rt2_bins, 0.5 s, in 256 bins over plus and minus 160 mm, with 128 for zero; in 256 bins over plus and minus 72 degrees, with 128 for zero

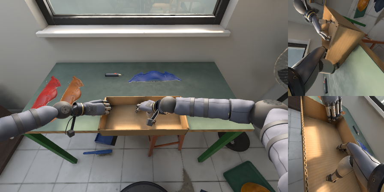R 499 -9 795, 2 2 -100, 64 77 3, 96, tips 16 -11 122, 21 106 124, 3 109 125, -13 107 122, -28 104 102. L 529 222 811, 57 -5 -82, -2 100 -8, 5, tips 18 -46 122, 23 -65 124, 4 -66 124, -13 -67 121, -28 -68 109. Base. Head 0 50. Camera 124 0 1421, 64 0 -77, 0 -100 0

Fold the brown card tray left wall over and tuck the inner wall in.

0 128 128 128 128 128 128 30 127 128 128 128 128 128 129 127 128 128 128 128 128 128 128 128 129 109 117 128 129 255 129 131 129 127 126 129 128 125 129 128 125 129 128 126 128 128 128 128 128 128
